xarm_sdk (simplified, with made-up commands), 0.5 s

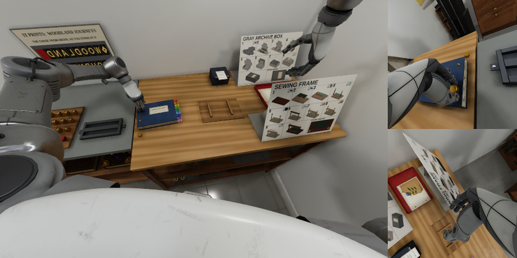R 665 -273 1237, 54 36 -76, -53 -55 -64, 60, tips 12 13 134, 25 88 135, 7 89 136, -11 89 131. L 587 416 933, 0 -1 -100, 61 80 0, 16, tips 16 -33 134, 26 -67 136, 7 -65 135, -11 -45 63. Base. Head 9 57. Camera 124 13 1511, 53 9 -84, 16 -99 0
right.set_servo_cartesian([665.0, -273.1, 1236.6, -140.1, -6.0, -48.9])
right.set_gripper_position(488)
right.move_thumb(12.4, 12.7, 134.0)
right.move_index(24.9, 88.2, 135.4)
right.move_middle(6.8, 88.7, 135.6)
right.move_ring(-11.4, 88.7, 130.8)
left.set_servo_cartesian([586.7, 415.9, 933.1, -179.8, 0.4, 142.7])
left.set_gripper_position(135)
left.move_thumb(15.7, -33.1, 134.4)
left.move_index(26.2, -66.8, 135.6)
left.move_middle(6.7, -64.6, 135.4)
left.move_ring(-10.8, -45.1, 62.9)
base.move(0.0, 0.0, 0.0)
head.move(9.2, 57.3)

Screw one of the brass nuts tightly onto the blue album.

right.set_servo_cartesian([666.1, -274.9, 1235.6, -140.0, -5.9, -48.9])
right.set_gripper_position(485)
right.move_thumb(12.0, 12.8, 133.9)
right.move_index(24.8, 88.2, 135.4)
right.move_middle(6.8, 88.3, 135.6)
right.move_ring(-11.4, 88.3, 130.6)
left.set_servo_cartesian([588.1, 412.3, 933.4, -180.1, -0.1, 82.3])
left.set_gripper_position(118)
left.move_thumb(15.7, -34.1, 134.4)
left.move_index(25.2, -65.8, 135.6)
left.move_middle(6.7, -63.6, 135.4)
left.move_ring(-10.8, -43.6, 68.3)
